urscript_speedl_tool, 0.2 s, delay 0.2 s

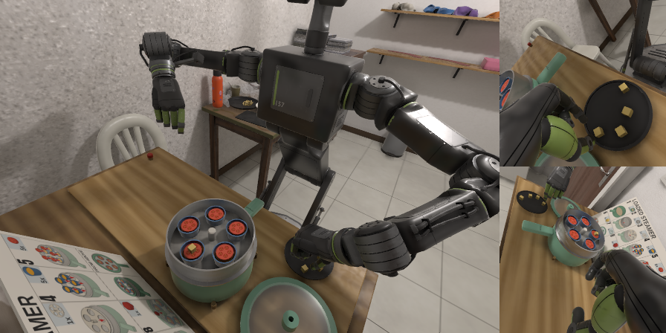R -179 311 582, 0 100 0, 40 0 -92, 27, tips 16 18 107, 16 76 108, 6 43 74, -10 40 66, -21 39 59. L 180 490 309, -1 100 0, 55 0 -83, 9, tips 14 -29 125, 15 -64 126, 6 -43 74, -10 -40 66, -21 -39 60. Base. Camera 1378, 5 59 81, 100 -8 0

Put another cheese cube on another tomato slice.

speedl(in_tool([0.000, 0.000, 0.000, 0.00, 0.00, 0.00]), a=5) # right
rq_move(182) # right
set_thumb([0.000, 0.000, 0.000]) # right
set_index([0.000, 0.000, 0.000]) # right
set_middle([0.000, 0.000, 0.000]) # right
set_ring([0.000, 0.000, 0.000]) # right
set_little([0.000, 0.000, 0.000]) # right
speedl(in_tool([0.000, -0.005, 0.079, 0.00, 0.02, 0.13]), a=5) # left
rq_move(230) # left
set_thumb([0.000, 0.000, 0.000]) # left
set_index([0.000, 0.000, 0.000]) # left
set_middle([0.000, 0.000, 0.000]) # left
set_ring([0.000, 0.000, 0.000]) # left
set_little([0.000, 0.000, 0.000]) # left
set_base([0.000, 0.000, 0.00])
